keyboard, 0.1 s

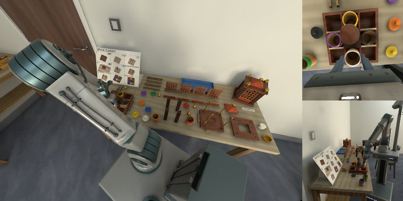R -287 652 485, 5 98 20, 97 0 -23, 51. Base. Head -55 52. Camera 742, 0 79 62, 100 0 0

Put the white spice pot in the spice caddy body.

> f8 x10
